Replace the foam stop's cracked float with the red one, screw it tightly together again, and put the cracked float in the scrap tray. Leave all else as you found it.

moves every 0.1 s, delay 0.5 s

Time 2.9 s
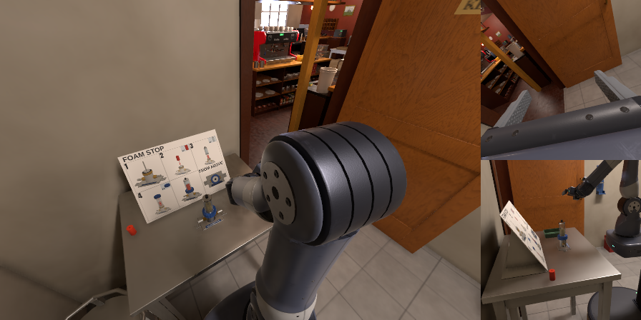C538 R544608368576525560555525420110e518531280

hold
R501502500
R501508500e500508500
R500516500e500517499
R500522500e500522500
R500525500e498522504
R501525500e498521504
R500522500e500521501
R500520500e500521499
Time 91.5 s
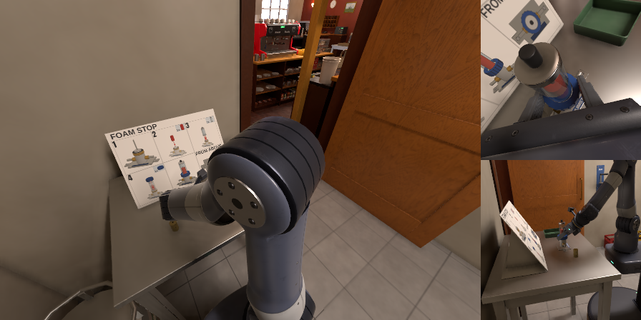C538 R469632363524567570595500468054e506532284

R502499498500528499500
R502499499500516499500
hold
hold
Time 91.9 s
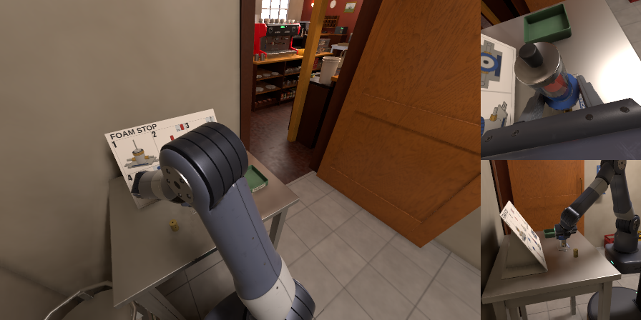C538 R471632361565567535548500412054e487540297

R501499500500493500516
R501499501500484500500
R500499502500471500500
R499499503500459500500
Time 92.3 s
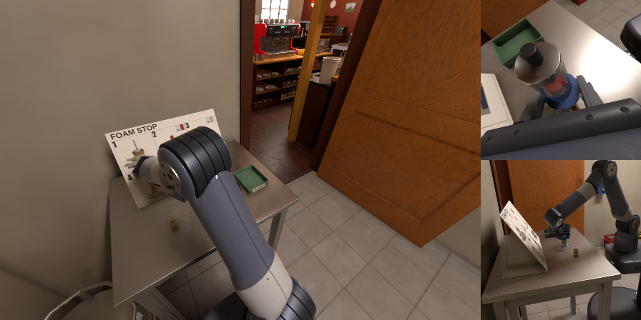C538 R471632361573567510513500401054e481547307

R498498503500453500500
R497499503500452500500
R497499503500450501500
R496499502500450501500
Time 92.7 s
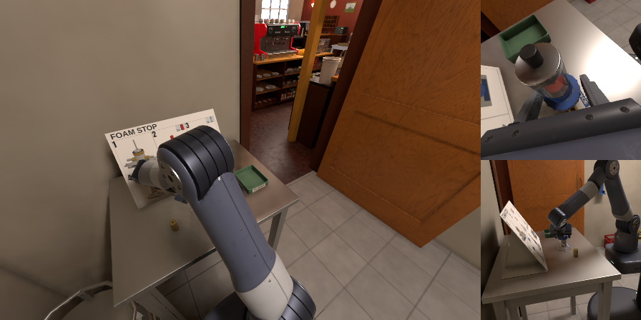C538 R471632361571567522529500404069e482546305

R496500501500451501500
R496500500499450501500
R496499499499451501500
R496499498500453501500
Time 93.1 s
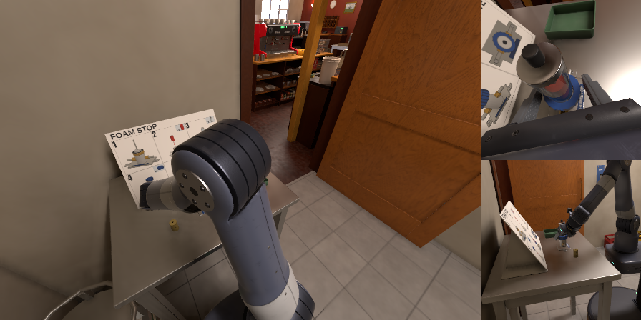C538 R469632363540567563585500447070e494536292

R496500497500453501500
R496500497500453501500
R496499497500451501500
R497499496500450501500
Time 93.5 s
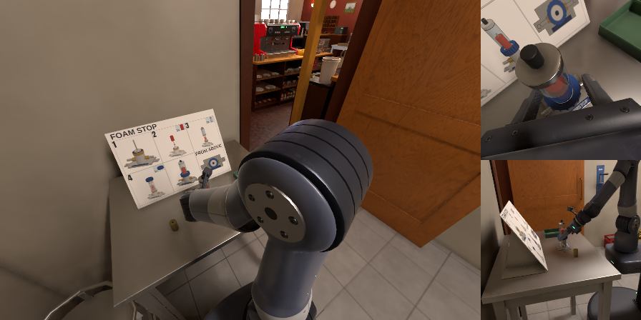C538 R467632363486567573598500519070e513531280

R499499496499450500500
R500500496499450500500
R500500495499451501500
R500500496500451501500
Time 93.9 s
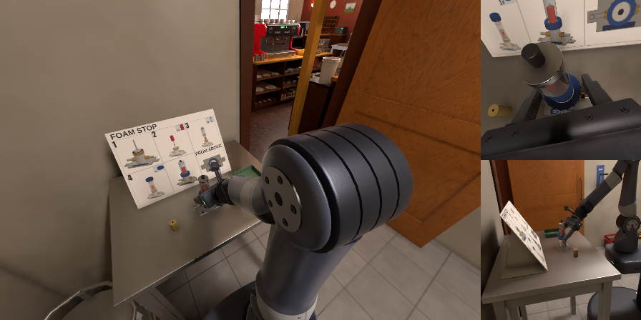C538 R465632362441567546561499579070e518531279

R501500496500451501500
R502500496499453500500
R502499497499464500500
R502499498500476500500
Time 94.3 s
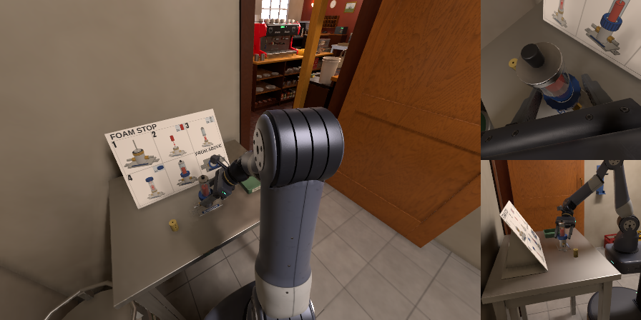C538 R465632360426567493491500600070e517534299

R501499498500487501500
hold
R500500499500500500500
hold
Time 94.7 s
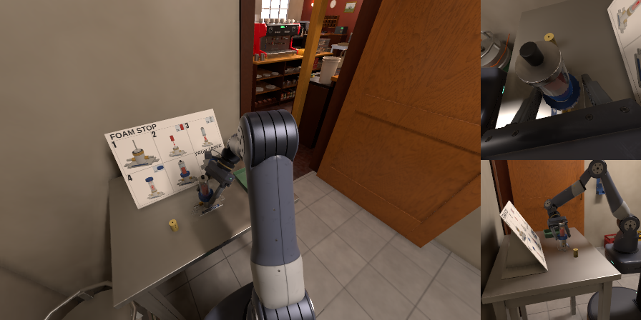C538 R466632358449567447428500570070e511544319

hold
hold
hold
hold
